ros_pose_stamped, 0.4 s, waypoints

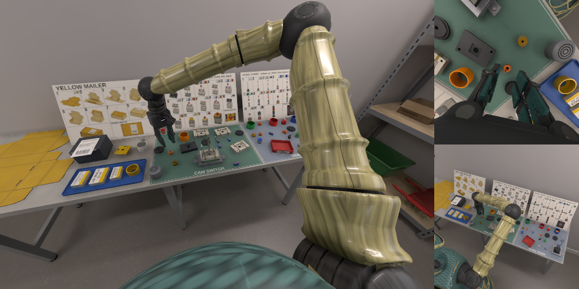R 694 3 89, -1 0 -100, -32 95 0, 33. Base. Camera 129 -30 517, 70 -27 -66, -36 -93 0
pose: {position: {x: 0.6943, y: 0.0026, z: 0.0893}, orientation: {x: 0.164, y: -0.986, z: 0.000, w: 0.007}}
gripper: {position: 0.0334}
base: {forward: 0.0000, left: 0.0000, turn_left: 0.000}

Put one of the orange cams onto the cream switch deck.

pose: {position: {x: 0.6959, y: 0.0046, z: 0.0688}, orientation: {x: 0.166, y: -0.986, z: -0.002, w: 0.003}}
